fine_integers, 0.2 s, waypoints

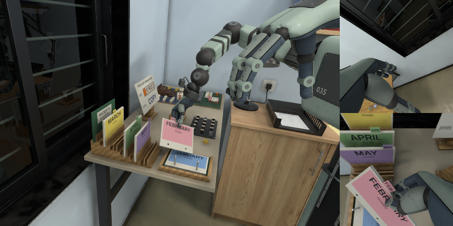R 490 -243 946, 13 67 -73, 46 -70 -55, 2, tips 13 31 104, 19 46 105, 3 46 105, -10 45 102. L 492 241 1245, 0 0 -100, -100 0 0, 81, tips 13 10 103, 18 -89 104, 3 -89 105, -11 -90 102. Base. Camera 661 472 1315, -17 -90 -40, -99 15 8
48951,-24293,94570,-23736,-5176,-3714,208,1332,3110,10434,1878,4565,10544,324,4590,10458,-1026,4522,10247,49244,24099,124484,22205,-22202,-18,8060,1261,1029,10332,1774,-8899,10427,337,-8948,10526,-1055,-9014,10208,0,0,0

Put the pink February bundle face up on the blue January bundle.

47655,-24572,94119,-22699,-3692,-3803,0,1445,4937,9690,1673,3477,10147,338,4368,10365,-995,4290,10158,49230,24104,124489,22212,-22206,-7,8060,1261,1029,10332,1774,-8899,10427,337,-8948,10526,-1055,-9014,10208,-5,-2,1
